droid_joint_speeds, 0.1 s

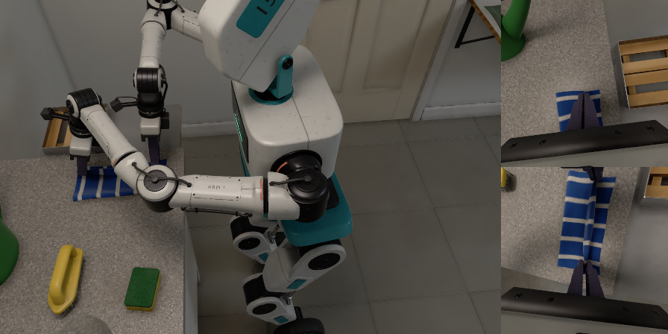R joints 101 43 -92 125 -86 78 -91, 376 -93 38, 12 19 -98, -10 -98 -20, 7. L joints 89 -12 -78 52 -113 89 -124, 577 -108 40, 29 -4 -95, -10 -100 1, 3. Torso joints 329. Base. Camera 267 755 1021, -12 -61 -78, -98 20 -1

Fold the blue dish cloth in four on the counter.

[-0.10, 0.18, -0.05, 0.08, -0.11, -0.09, -0.10, 0.96, -0.05, -0.13, -0.05, -0.17, -0.03, -0.09, -0.01, 1.00, 0.001, 0.000, 0.000, 0.00]
